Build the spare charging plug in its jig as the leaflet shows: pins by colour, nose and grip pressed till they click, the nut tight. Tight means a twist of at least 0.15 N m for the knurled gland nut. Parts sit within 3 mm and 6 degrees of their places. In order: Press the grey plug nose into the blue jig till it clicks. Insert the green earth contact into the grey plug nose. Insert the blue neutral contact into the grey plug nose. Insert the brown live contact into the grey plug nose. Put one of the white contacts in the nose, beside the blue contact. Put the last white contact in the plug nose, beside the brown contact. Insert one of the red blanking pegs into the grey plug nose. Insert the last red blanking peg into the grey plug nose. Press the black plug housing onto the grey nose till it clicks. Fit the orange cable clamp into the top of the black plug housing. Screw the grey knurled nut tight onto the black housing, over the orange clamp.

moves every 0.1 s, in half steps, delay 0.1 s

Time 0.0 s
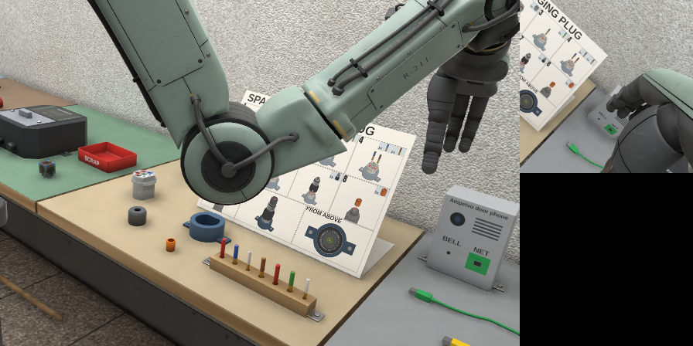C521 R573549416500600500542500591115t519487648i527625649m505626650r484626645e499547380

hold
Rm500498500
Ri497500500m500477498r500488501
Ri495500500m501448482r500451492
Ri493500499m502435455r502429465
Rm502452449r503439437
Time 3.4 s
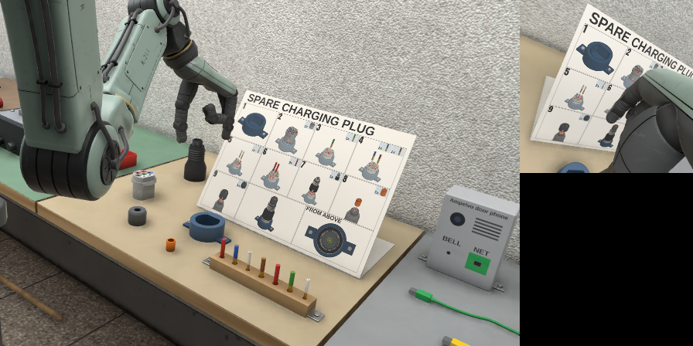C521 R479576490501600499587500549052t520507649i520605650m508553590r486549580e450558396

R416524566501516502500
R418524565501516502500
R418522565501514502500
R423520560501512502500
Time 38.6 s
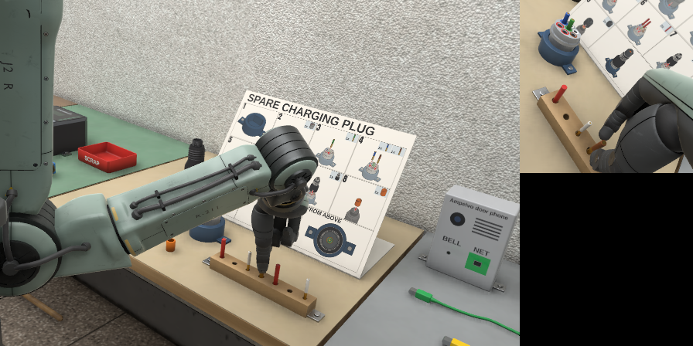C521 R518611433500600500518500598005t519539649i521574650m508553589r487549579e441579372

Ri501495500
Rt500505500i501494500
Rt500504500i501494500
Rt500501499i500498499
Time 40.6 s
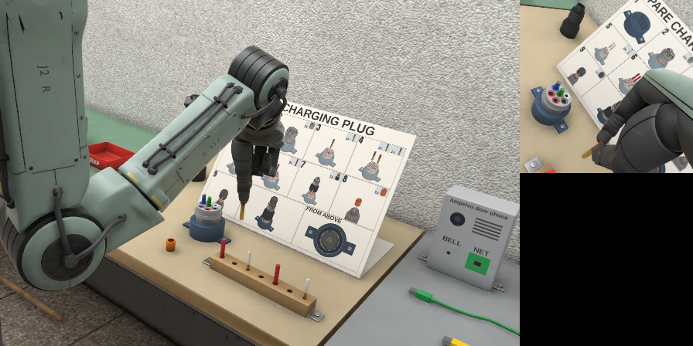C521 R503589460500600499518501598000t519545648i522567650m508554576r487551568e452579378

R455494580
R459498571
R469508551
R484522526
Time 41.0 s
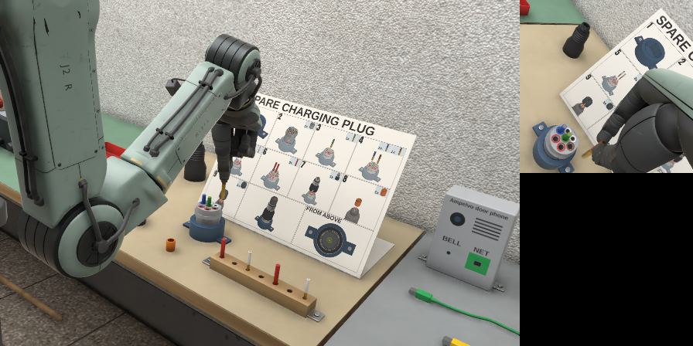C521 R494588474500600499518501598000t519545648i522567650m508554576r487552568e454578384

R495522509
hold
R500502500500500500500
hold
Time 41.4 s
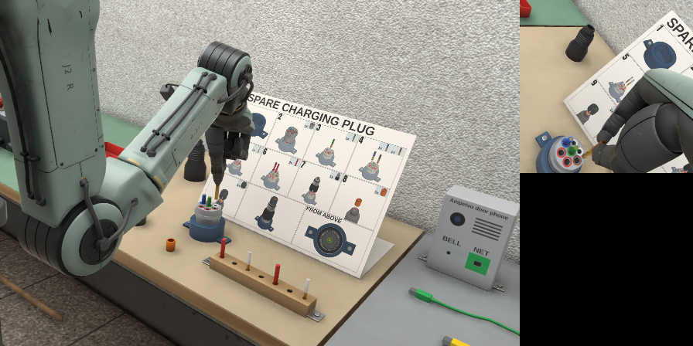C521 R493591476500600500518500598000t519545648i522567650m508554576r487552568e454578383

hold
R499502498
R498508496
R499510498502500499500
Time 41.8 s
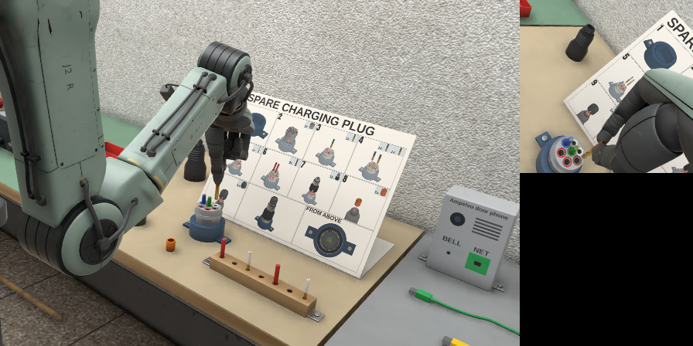C521 R493592476500600500518500598000t519545648i522567650m508554576r487552568e453578382

R500510500
R500510500
R500512500
R500512500
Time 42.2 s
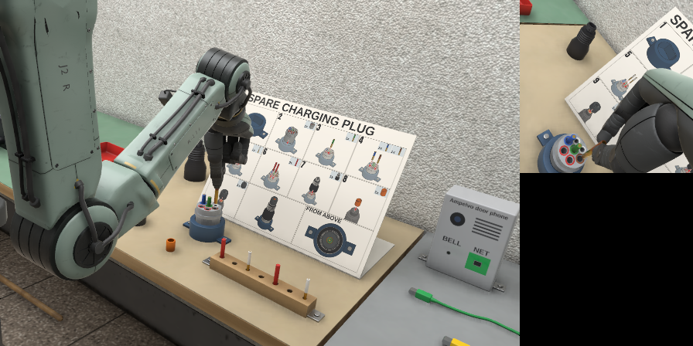C521 R493594476500600500518500598000t519545648i522567650m508554576r487552568e452579381

R500512500
R500510500
R500510500
R500512500
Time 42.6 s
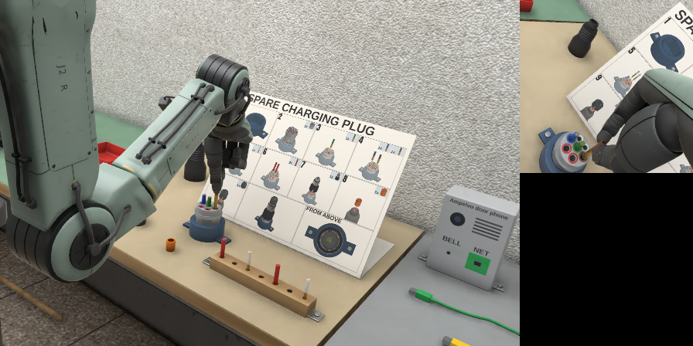C521 R493597476500600500518500598000t519545648i522567650m508554576r487552568e452579380

R499512498
R501510497
R501510497
R499510498
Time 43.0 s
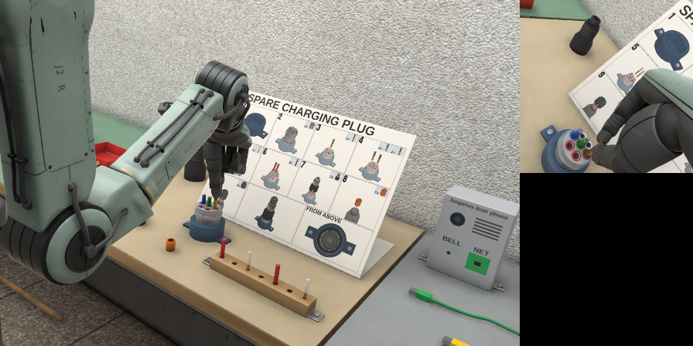C521 R493599475500600500518500598000t519545648i522567650m508554576r487552568e451579378

R499512498
R500512500
R500512500
R500510500
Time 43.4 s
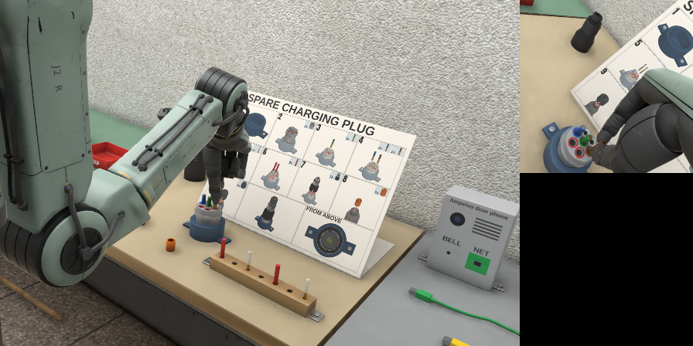C521 R493602475500600501518499598000t519545648i522567650m508554576r487552568e450579377

R500510500
R500510500
R499508498
R500506500
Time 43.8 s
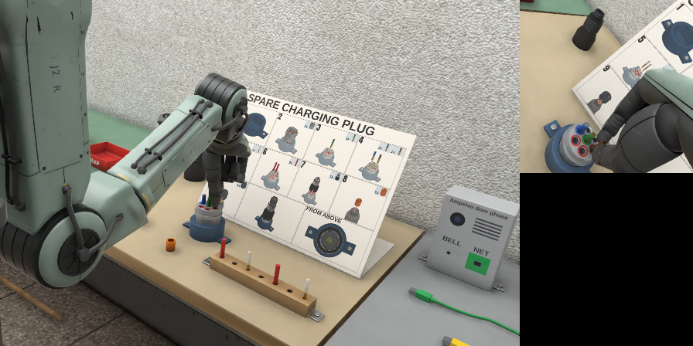C521 R493604475500600500518500598000t519545648i522567650m508554576r487552568e450579377

R500502500t503509498
hold
hold
hold
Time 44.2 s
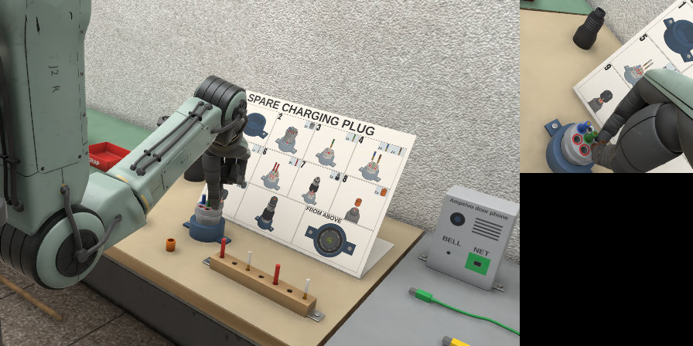C521 R493605475500600501518499598000t520545649i522567650m508554576r487552568e449579376

Rt501505499i501495499
Rt499500500i500499500
Rt500499500i500501500
hold
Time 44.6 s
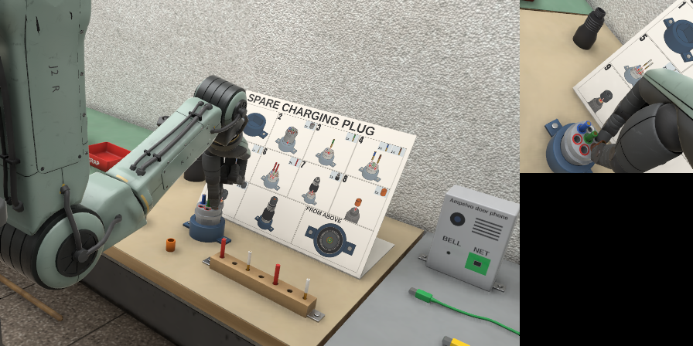C521 R493605475500600501518499598000t520544649i522568651m508554576r487552568e449579376

Rt501499499i500501499
Rt500499500i500501500
Rt500495500i499505500m500500501r500500501
Rm500500502r500498505
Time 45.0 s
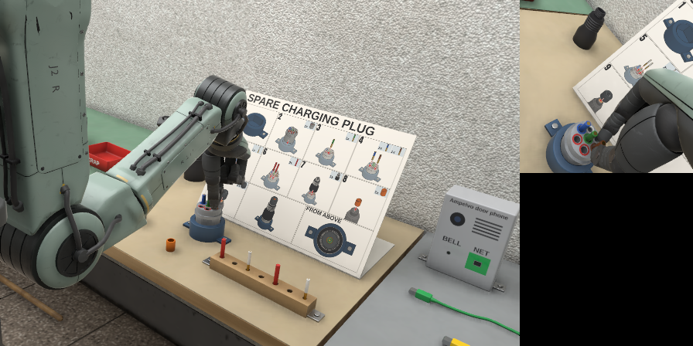C521 R493605475500600501518499598000t520542649i522569650m508554576r487552568e450579376

Rm500499508r500497508
Rm500499506r500497508
R502490499m500499509r500499506
R503474496m500500506r500500504
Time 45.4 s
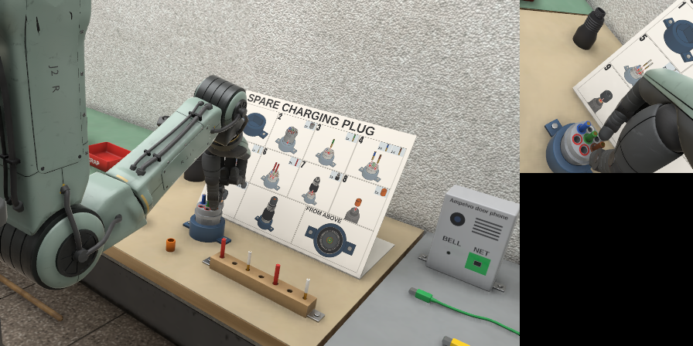C521 R493605475500600500518500598005t520538649i521574650m508553582r487548576e450579377

R512472479m500500506r500500503
R524486450
R535498427498500501500
R542504417
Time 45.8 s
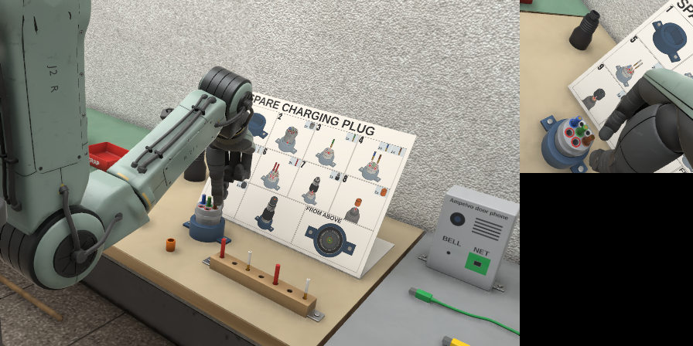C521 R497600468500600501518499598005t520538649i521574650m508552589r487548579e448579374

R543510414
R545512415
R543512416
R541512420
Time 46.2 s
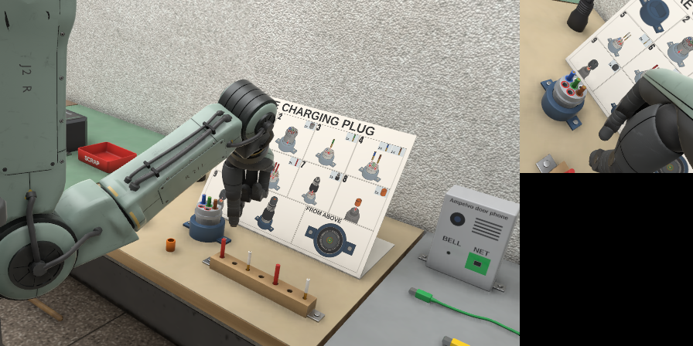C521 R506602449500600501517499598006t520538649i521574650m508553589r487548579e442579370

R532520438
R518534464
R508538485
R503532496
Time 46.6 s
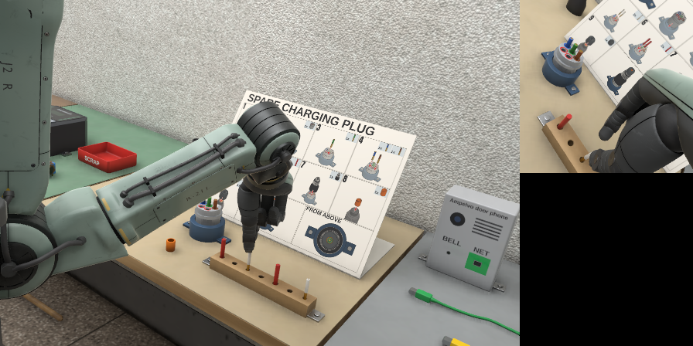C521 R512607438500600501518499598006t520538649i521574650m508553589r487548579e439578370

R500522500
hold
hold
hold
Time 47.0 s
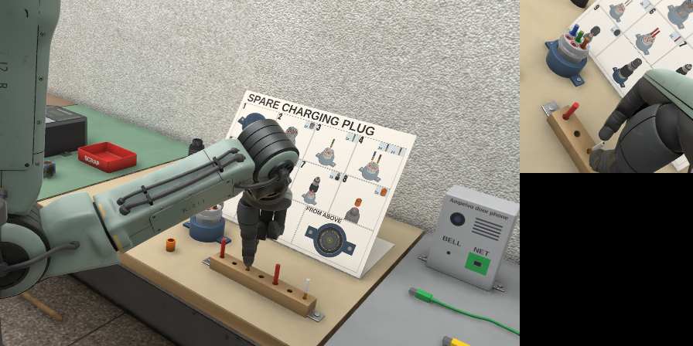C521 R512611437500600500518500598006t520538649i521574650m508553589r487548579e438578370

R500500500t499504500i500496500
Rt500505500i501494500
Rt500505500
Rt500505500i501494500
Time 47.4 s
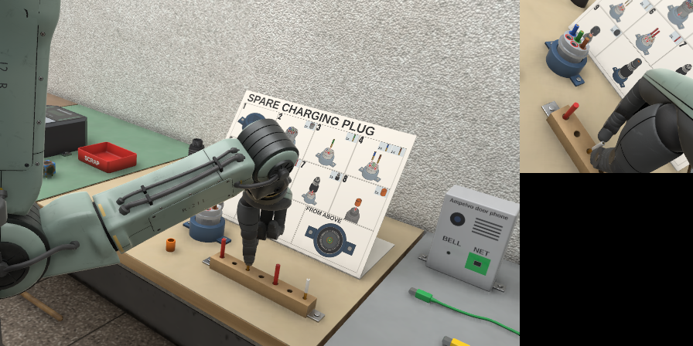C521 R512611437500600500518500598000t520543649i522569650m508553589r487548579e438578370

Rt500504500i501494500
Rt500505500i501494500
Rt500502499i500497499
Rt501505498i501495498m500500497r500501497
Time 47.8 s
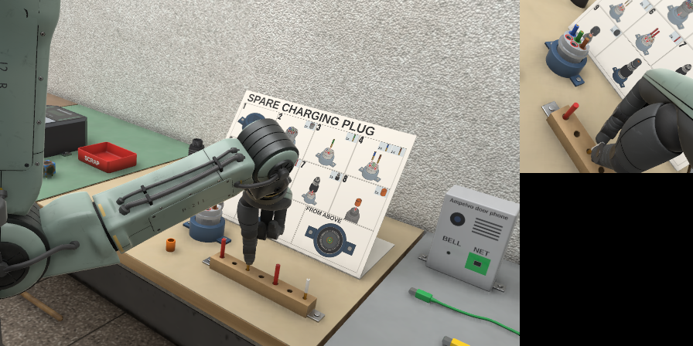C521 R512611437500600500518500598000t520545649i522566651m508553589r487548579e438578370

Rm500500496r500500496
Rt501508498i501493498
Rm500500496r500500497
Rm500500496r500500497
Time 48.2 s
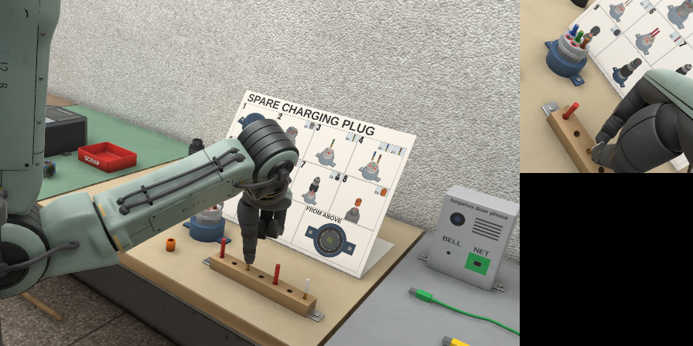C521 R512611437500600500518500598000t520546649i522566651m508553585r487548575e438578370

hold
Rm500500497r500501497
hold
R498490501t501508498i502491497m500501498r500501498
